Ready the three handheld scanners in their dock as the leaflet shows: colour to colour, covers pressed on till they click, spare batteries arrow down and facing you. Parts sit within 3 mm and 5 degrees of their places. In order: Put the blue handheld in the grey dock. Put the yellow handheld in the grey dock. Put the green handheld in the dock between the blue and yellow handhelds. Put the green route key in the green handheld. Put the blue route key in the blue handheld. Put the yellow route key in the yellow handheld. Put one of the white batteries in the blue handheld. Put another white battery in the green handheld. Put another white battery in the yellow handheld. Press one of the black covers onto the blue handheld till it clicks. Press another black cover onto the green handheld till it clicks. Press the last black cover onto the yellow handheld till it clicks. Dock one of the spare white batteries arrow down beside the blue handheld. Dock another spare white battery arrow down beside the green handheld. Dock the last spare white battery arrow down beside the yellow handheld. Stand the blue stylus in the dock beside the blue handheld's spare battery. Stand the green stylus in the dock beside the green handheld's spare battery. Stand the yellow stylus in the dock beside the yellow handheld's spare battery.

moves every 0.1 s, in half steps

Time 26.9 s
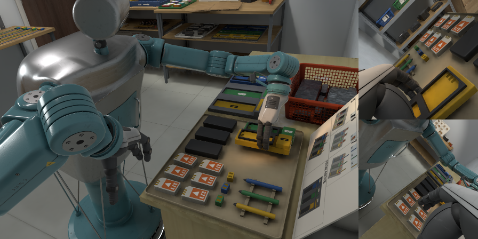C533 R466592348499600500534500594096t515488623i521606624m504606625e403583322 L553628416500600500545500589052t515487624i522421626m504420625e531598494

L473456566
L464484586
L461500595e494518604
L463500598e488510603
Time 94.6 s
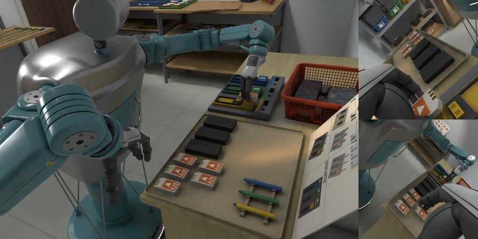C533 R466592348499600500534500594096t515488623i521606624m504606625e403583322 L553621477500600500546500589033t516478624i521431625m504431626e521589547

L512500605e462484553
L512500605t500480495m501508497e464482547
L510500605502502500500e465488542
L512500607
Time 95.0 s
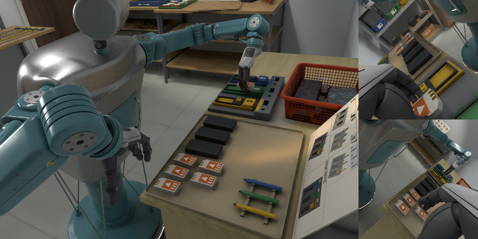C533 R466592348499600500534500594096t515488623i521606624m504606625e403583322 L556621499500600500547500588033t515478624i521431625m504431626e513586557

L512498607
L512500605
L512500605
L512504605
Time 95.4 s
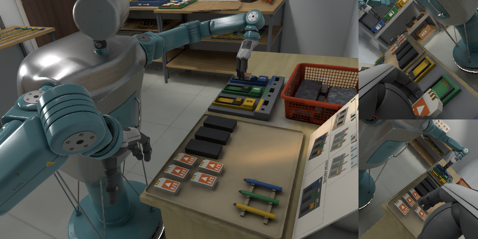C533 R466592348499600500534500594096t515488623i521606624m504606625e403583322 L558621519500600500547500588033t515478624i521431625m504431626e508584563

L511508597
L507524569
L503538538
L503530516
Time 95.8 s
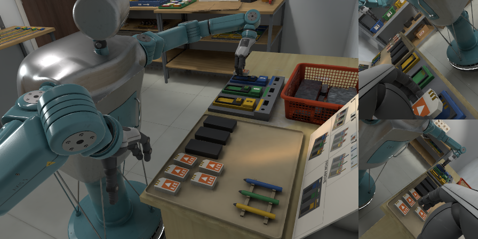C533 R466592348499600500534500594096t515488623i521606624m504606625e403583322 L560626538500600500547500588033t515478624i521431625m504431626e506585564

hold
hold
hold
hold
